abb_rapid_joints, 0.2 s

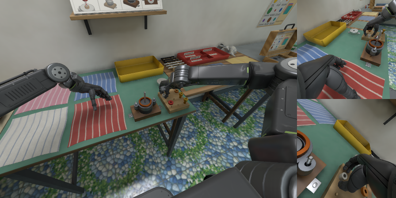R joints 111 64 -121 116 -121 54 -116, 530 -267 45, 0 0 -100, 100 1 0, 30, tips 13 18 104, 20 61 105, 5 61 105, -8 34 56, -18 33 50. L joints 90 34 -90 81 113 -64 15, 536 50 84, -52 -23 -83, -72 63 28, 81, tips 13 10 103, 18 -89 104, 3 -90 105, -11 -90 102, -24 -88 86. Torso joints 594. Base. Head -20 45. Camera 130 -29 467, 66 -24 -71, -34 -94 0
T_ROB_R: MoveAbsJ [110.6,63.7,-120.9,115.7,-121.4,53.7,-116.0], vmax, fine, tool0;
T_ROB_R: g_MoveTo 30.2;
T_ROB_R: Set_thumb [12.9,18.1,104.3];
T_ROB_R: Set_index [20.2,60.8,105.1];
T_ROB_R: Set_middle [5.3,61.0,105.2];
T_ROB_R: Set_ring [-8.4,33.7,55.5];
T_ROB_R: Set_little [-18.1,32.9,50.4];
T_ROB_L: MoveAbsJ [89.7,33.8,-89.8,81.3,113.5,-64.3,14.9], vmax, fine, tool0;
T_ROB_L: g_MoveTo 80.6;
T_ROB_L: Set_thumb [12.6,10.4,103.3];
T_ROB_L: Set_index [17.7,-89.1,104.2];
T_ROB_L: Set_middle [3.4,-89.6,105.2];
T_ROB_L: Set_ring [-10.5,-90.1,102.1];
T_ROB_L: Set_little [-23.7,-87.9,85.7];
Set_torso [594.3];
Set_base [0.0,0.0,0.0];
Set_head [-20.0,44.9];

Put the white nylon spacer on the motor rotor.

T_ROB_R: MoveAbsJ [110.4,63.6,-121.2,115.6,-121.9,53.3,-115.7], vmax, fine, tool0;
T_ROB_R: g_MoveTo 30.5;
T_ROB_R: Set_thumb [12.8,18.7,104.3];
T_ROB_R: Set_index [20.0,60.7,105.4];
T_ROB_R: Set_middle [5.3,61.2,105.3];
T_ROB_R: Set_ring [-8.5,33.8,55.6];
T_ROB_R: Set_little [-17.5,32.9,50.0];
T_ROB_L: MoveAbsJ [89.6,33.8,-89.8,81.3,113.5,-64.3,14.9], vmax, fine, tool0;
Set_base [0.0,0.1,0.0];
